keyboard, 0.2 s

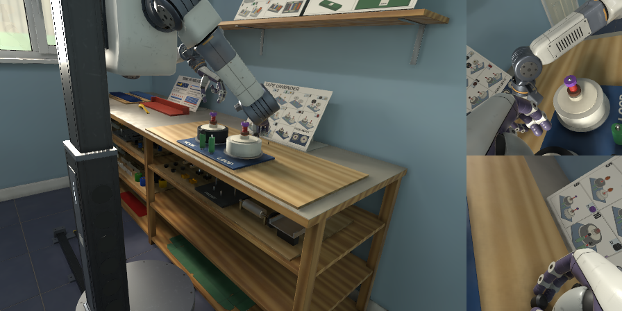R 124 384 1291, 0 100 0, 8 0 100, 13, tips 15 33 124, 23 61 125, 6 61 125, -10 40 64, -22 39 58. L -78 191 1228, 1 98 -20, -99 4 13, 45, tips 15 -17 124, 23 -77 126, 7 -77 125, -10 -41 65, -21 -39 59. Base. Camera 1208, 2 33 94, 100 -5 0

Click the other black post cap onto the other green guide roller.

R> r4 x13 thumb 0 3 -1 index 0 -3 -1 middle 0 -2 -1 ring 0 0 -2 little 0 1 -1 L> d13 r29 w30 k3 q4 j1 ring 0 1 1
